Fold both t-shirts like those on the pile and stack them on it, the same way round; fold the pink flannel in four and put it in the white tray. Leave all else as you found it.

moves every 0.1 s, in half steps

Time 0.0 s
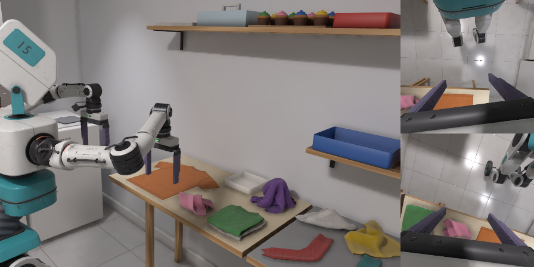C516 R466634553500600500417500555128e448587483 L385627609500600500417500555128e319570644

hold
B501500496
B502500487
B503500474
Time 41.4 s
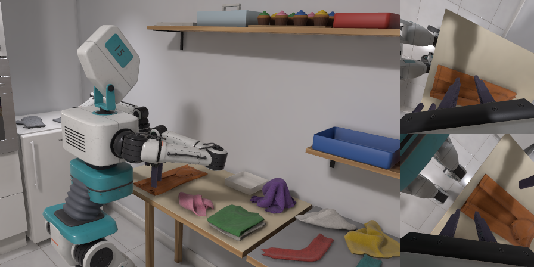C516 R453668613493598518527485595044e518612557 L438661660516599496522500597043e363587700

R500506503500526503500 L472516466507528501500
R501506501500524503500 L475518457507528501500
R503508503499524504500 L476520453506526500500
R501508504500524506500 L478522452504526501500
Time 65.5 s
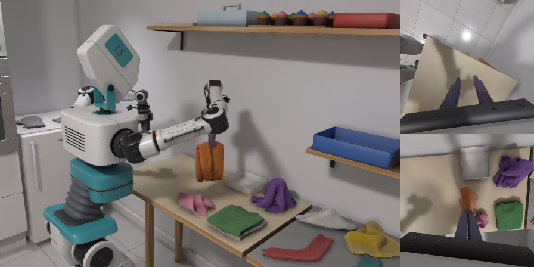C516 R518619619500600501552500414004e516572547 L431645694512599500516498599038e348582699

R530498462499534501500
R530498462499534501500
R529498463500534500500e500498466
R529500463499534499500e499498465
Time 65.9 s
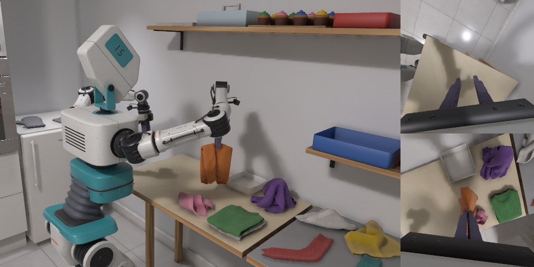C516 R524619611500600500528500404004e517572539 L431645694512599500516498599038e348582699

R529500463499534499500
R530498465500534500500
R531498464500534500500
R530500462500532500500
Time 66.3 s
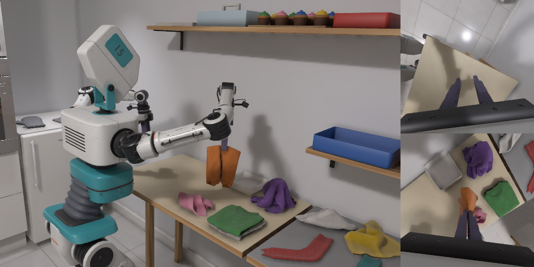C516 R531619602500600500502500400004e517573533 L431645694512599500516498599038e348582699

R529500463500532500500
R530500465499534499500
R531500466500530497500
R529500466503524497500
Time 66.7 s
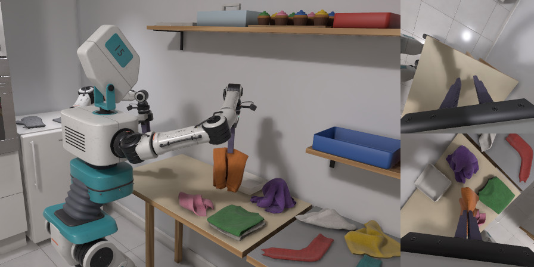C516 R538619595501600501479501402004e516575527 L431645694512599500516498599038e348582699

R530500465504520499500
R530500465504520499500
R530502465503522497500
R530502465503522497500
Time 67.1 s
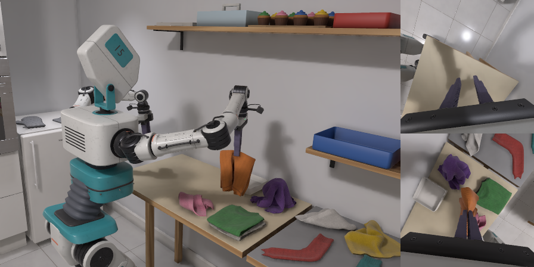C516 R544619587503600504463504407004e516578520 L431645694512599500516498599038e348582699

R531504466503522497500
R531504466501522499500
R531504466501520499500
R530504465504520499500e492504474
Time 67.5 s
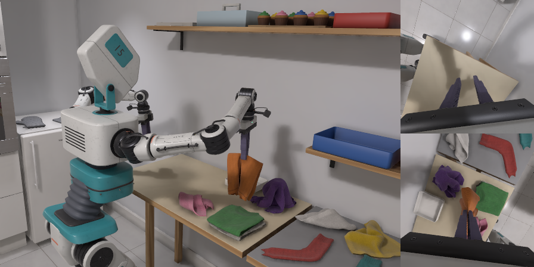C516 R550620580504600505450506413004e515580515 L431645694512599500516498599038e348582699

R530504465506522497500
R531502466503522497500
R533504465503522497500
R530504468503520497500
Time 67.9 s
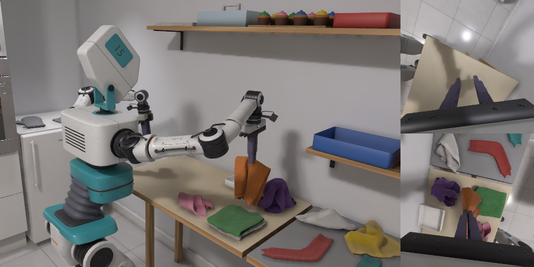C516 R557621572507600507437510423004e513582510 L431645694512599500516498599038e348582699

R517502480501512499500
R506500494
hold
hold
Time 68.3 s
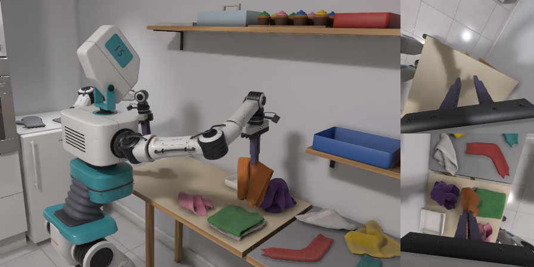C516 R560621570508599507433511427004e513582509 L431645694512599500516498599038e348582699

hold
hold
hold
hold
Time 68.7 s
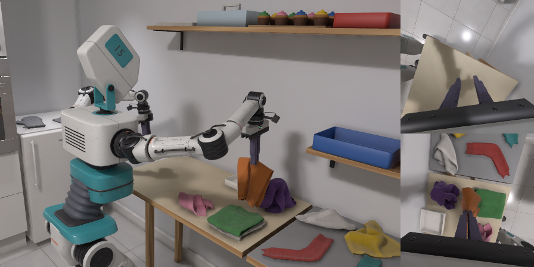C516 R560621570508599507433511426004e513582509 L431645694512599500516498599038e349582699

hold
hold
hold
hold
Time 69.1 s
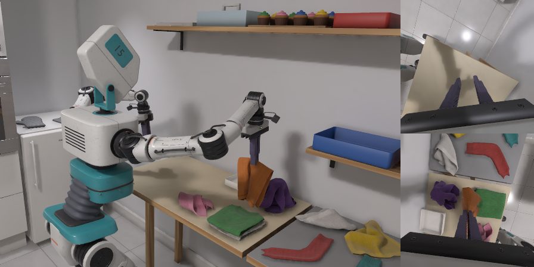C516 R559621570508599507433511426004e513582509 L431645694512599500516498599038e349582699

hold
hold
hold
hold
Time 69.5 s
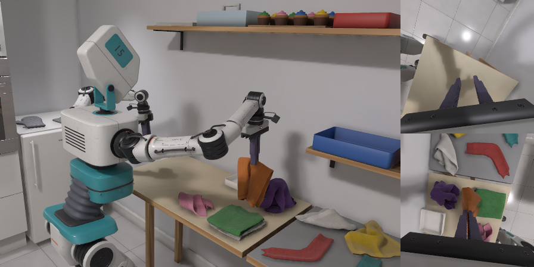C516 R559621570508599507433511426004e513582509 L431645694512599500516498599038e349582699

hold
hold
hold
hold
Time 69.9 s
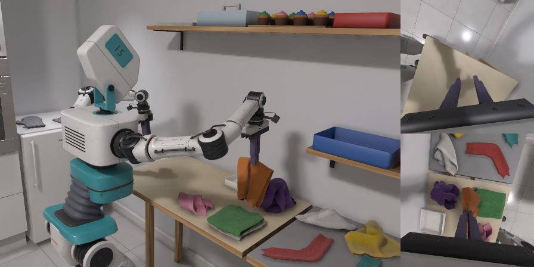C516 R559621570508599507433511426004e513582509 L431645694512599500516498599038e349582699

hold
hold
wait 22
R511504511504500496500
R521508521507500493500
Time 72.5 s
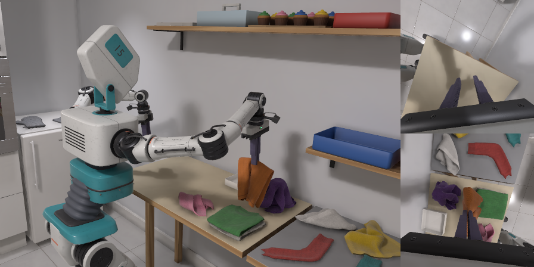C516 R561622572510599509433513427004e513582509 L431645694512599500516498599038e349582699

R520512523509498492500
R515512519510498490500
R513514513510500490500
R508514509509500492500
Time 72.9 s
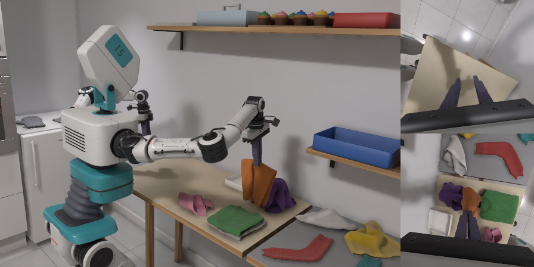C516 R564625575515598515435521427004e513584507 L431645694512599500516498599038e349582699

R501516501509498492500
R497518497510500490500
R494520491510500493500
R492522489510500493500
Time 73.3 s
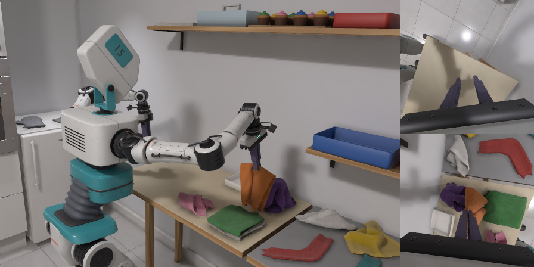C516 R564629574522595523437532429004e510589501 L431645694512599500516498599038e348582699

R490520487509500492500
R486514486509500492500
R483510483507500493500
R482508479506500494500
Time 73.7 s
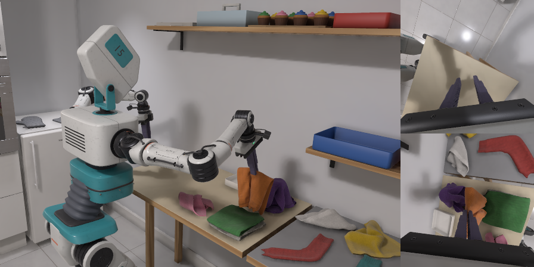C516 R560632571528592528440540431004e505594492 L431645694512599500516498599038e348582699

R476504473506500494500
R472502469507500493500
R471504467509500494500
R469506469507500496500
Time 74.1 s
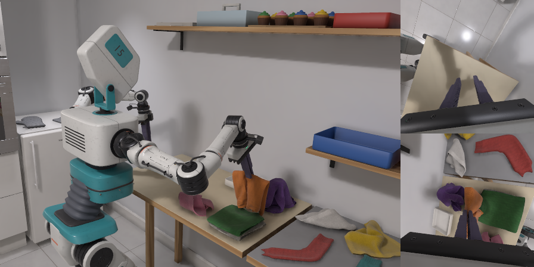C516 R554633564533589533442546433004e497601483 L431645694512599500516498599038e348582699

R471508467506500494500
R471512467506500494500e455540468
R471516467506500494500
R471518467506500494500
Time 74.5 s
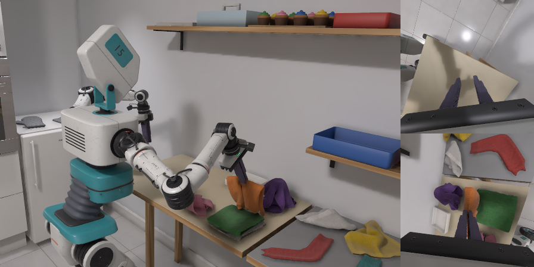C516 R548636557537585537444552436004e487610476 L431645694512599500516498599038e349582699

R472520469506498494500
R472522469506498494500
R473526470506500494500
R475530471507500496500e434544484
